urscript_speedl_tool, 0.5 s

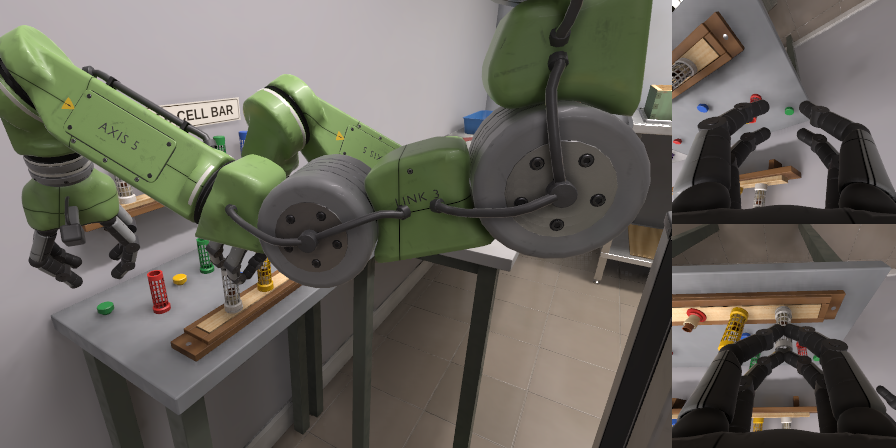R -153 286 532, -37 90 24, -54 0 -84, 0, tips 18 -7 147, 18 7 147, -18 7 148, -18 -7 148. L -326 251 473, -16 94 30, -89 0 -46, 33, tips 19 24 146, 18 -24 146, -18 -24 146, -18 24 146. Base. Camera 1191, 0 38 92, 100 1 0

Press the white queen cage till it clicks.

speedl(in_tool([0.014, -0.001, 0.028, 0.00, 0.00, 0.00]), a=5) # right
rq_move(255) # right
set_thumb([0.000, 0.001, -0.001]) # right
set_index([0.000, -0.004, -0.003]) # right
set_middle([0.000, -0.003, -0.003]) # right
set_ring([0.000, 0.003, -0.003]) # right
speedl(in_tool([0.000, -0.001, 0.000, 0.00, 0.00, 0.00]), a=5) # left
rq_move(190) # left
set_thumb([0.000, 0.000, 0.000]) # left
set_index([0.000, 0.000, 0.000]) # left
set_middle([0.000, 0.000, 0.000]) # left
set_ring([0.000, 0.000, 0.000]) # left
set_base([0.000, 0.000, 0.000])
